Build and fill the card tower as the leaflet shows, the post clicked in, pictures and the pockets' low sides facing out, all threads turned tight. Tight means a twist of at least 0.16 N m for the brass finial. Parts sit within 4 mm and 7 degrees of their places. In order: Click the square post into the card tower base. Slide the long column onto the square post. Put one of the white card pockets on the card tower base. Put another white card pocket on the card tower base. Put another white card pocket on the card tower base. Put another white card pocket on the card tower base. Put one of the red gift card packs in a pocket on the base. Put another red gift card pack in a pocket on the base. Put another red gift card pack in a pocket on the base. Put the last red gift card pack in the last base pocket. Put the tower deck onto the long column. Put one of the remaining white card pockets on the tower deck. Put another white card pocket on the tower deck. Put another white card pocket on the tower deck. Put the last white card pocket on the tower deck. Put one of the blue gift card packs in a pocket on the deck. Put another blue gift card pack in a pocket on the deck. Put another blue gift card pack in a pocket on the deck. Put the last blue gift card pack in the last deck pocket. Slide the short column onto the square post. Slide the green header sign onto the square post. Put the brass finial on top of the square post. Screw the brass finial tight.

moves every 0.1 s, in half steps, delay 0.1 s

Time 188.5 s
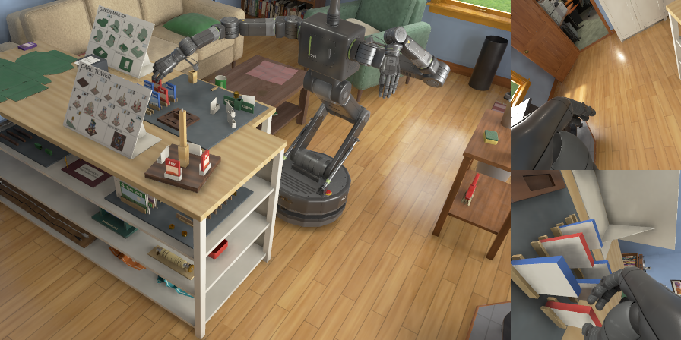C536 R402768790453581535441501419025t514527624i524567626m507566625r490540566l478539560e487721853 L653719701500600500518500598096t515512623i521394624m504394625r487393622l472396602e722715735

R500506500
hold
Rt501503500i500497500m500498500
Rt501505500i500494500m500496500
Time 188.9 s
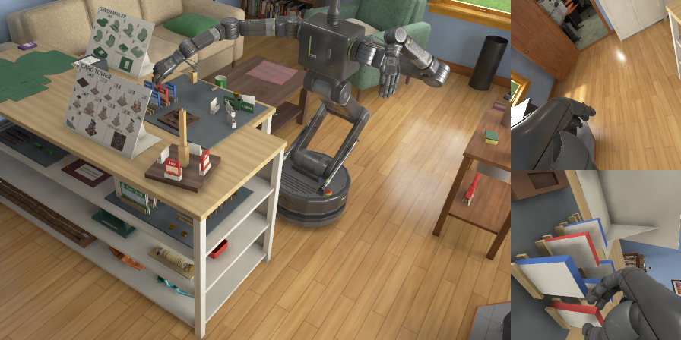C536 R403769790453581535442500419025t514527624i524567626m507566625r490540566l478539560e487722853 L653719701500600500518500598096t515512623i521394624m504394625r487393622l472396602e722715735

Rm500496500
Rt500504500i500494500m500495500
Rt500503500i500494500m500495500
Rt500503500i500494500m500495500
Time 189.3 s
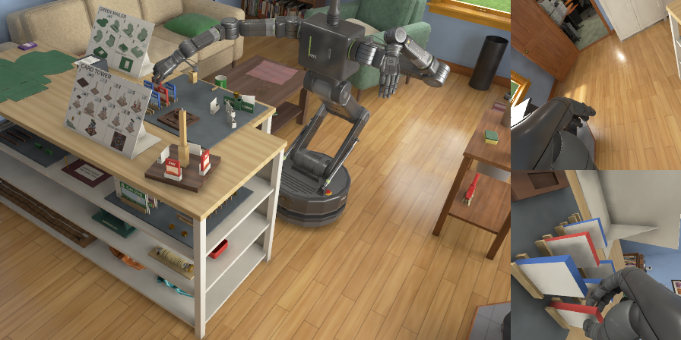C536 R403769790453581535442500419014t515532624i524561626m507562625r490540566l478539560e487722853 L653719701500600500518500598096t515512623i521394624m504394625r487393622l472396602e722715735

Rt500504500m500495500
Rt500499500i499499499m500495500
Rt500502500i499496499m500499500
Rt500507498i499495499m500499499r500500499l501500499
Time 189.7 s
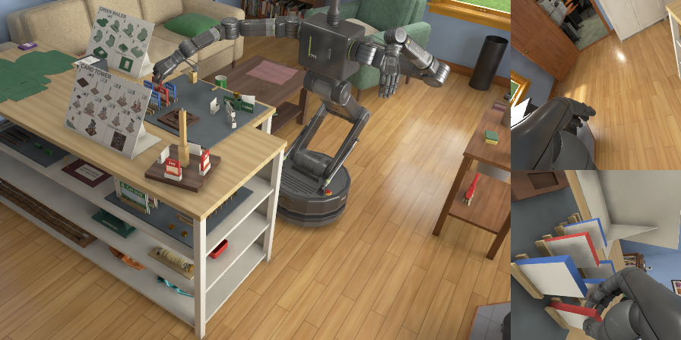C536 R403769790453581535442500419010t515531625i524557626m507556626r490540566l478539560e487722853 L653719701500600500518500598096t515512623i521394624m504394625r487393622l472396602e722715735

Rt501513496i499494498m499498498r500500497l501500497
Rt501514496i499493498m499496498
Ri498493497r500500497l501500497
Rt501512496i498492497r500500497
Rl500500498
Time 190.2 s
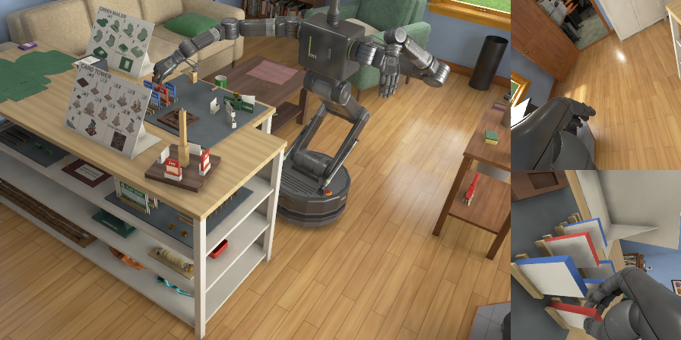C536 R403769790453581535442500419008t515534624i524556626m506557625r490540563l479539556e487722853 L653719701500600500518500598096t515512623i521394624m504394625r487393622l472396602e722715735

Rr500500497l500500498
hold
Rm500495498r500501497l500501498
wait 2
R500486500m500496498r500501499l500501498
R500466500
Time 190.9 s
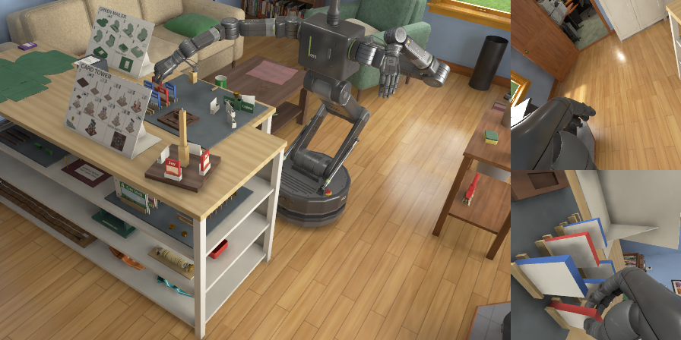C536 R403769790453581535442500419008t515534624i524556626m506556625r490541558l479540553e487722853 L653719701500600500518500598096t515512623i521394624m504394625r487393622l472396602e722715735

R500438500
R502418501r499501499l500501500
R502400501
R500390500e499454493
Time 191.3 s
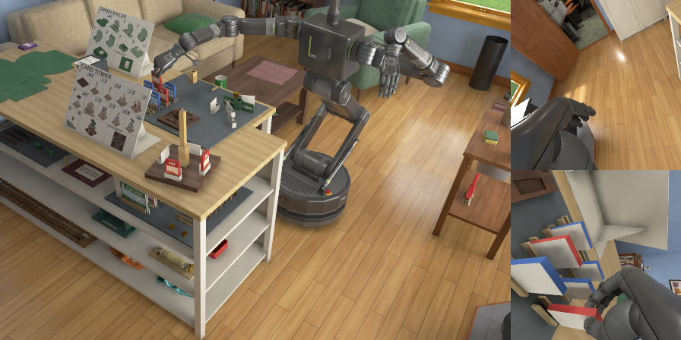C536 R402759790453581535442500419007t515534624i524556626m506557625r490542557l478541551e487718854 L653719701500600500518500598096t515512623i521394624m504394625r487393622l472396602e722715735

R500386500e501450489
R501388498e503452484
R502396501e505456485
R500410500
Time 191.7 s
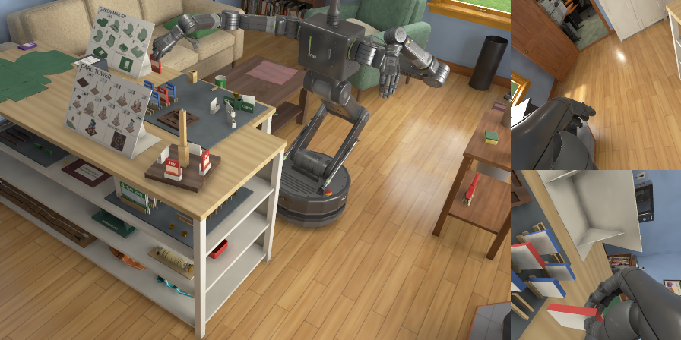C536 R402736790453581534442500419007t515534624i524556626m506557625r490542556l478542551e487709852 L653719701500600500518500598096t515512623i521394624m504394625r487393622l472396602e722715735

R500432500
R500452500
R500478500
hold
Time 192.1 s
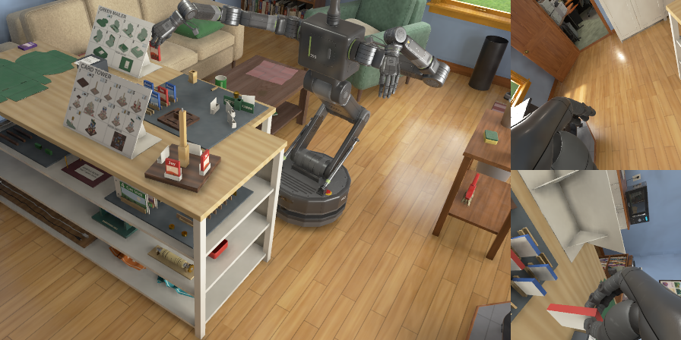C536 R403722789453581534442500419007t515534624i524556626m506557625r490542556l478542551e488703849 L653719701500600500518500598096t515512623i521394624m504394625r487393622l472396602e722715735

R500502500
hold
hold
B501501499
B502505497
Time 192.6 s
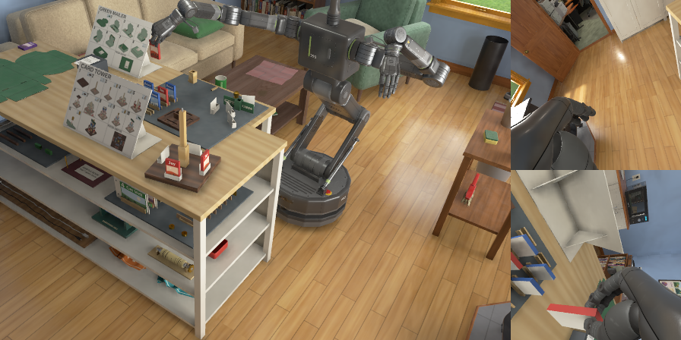C536 R403720790453581535442501419007t515534624i524556626m506557625r490542556l478542551e488702848 L653719701500600500518500598096t515512623i521394624m504394625r487393622l472396602e722715735

B504510494
Rt501511497i499493498m499494497r500501499 B506515490
B508520486
B510525482
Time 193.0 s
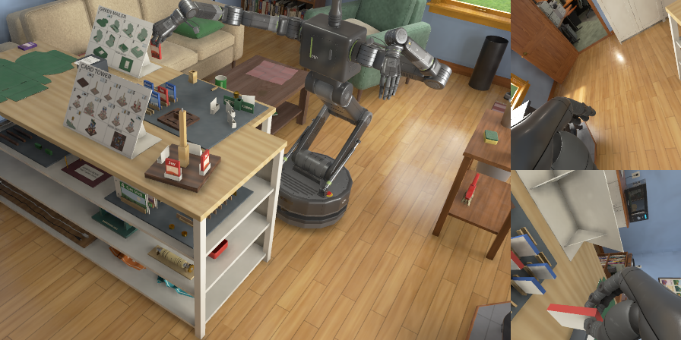C536 R404721790454581535440500420008t515534624i524556626m506557625r490543556l478542551e490702847 L652719696500600500520500598096t515512623i521394624m504394625r487393622l472396602e722715730

B513530479
B515535476
B517540473
B518544470
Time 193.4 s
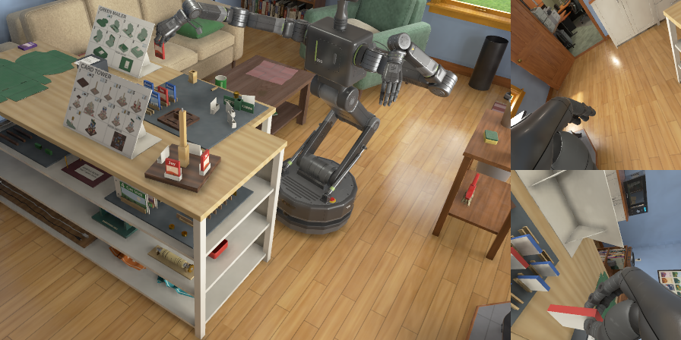C536 R408721791456581538435500424008t515533624i524555626m506557625r490543556l478542551e497702843 L650719681500600500527500596096t515512623i521394624m504394625r487393622l472396602e722715712

B521547467
B522551464
B524554462
B525558459
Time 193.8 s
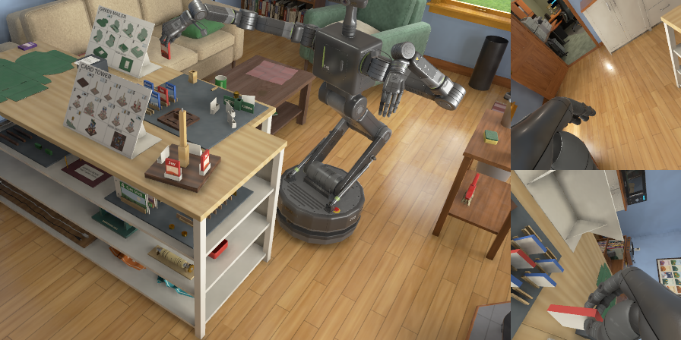C536 R415721792460581542428500431008t515533624i524555626m506557625r490543556l478542551e508702835 L645719659500600500536500593096t515512623i521394624m504394625r487393622l472396602e720715684

B527561458
B528563457
R500502500 B530566454
B530567453
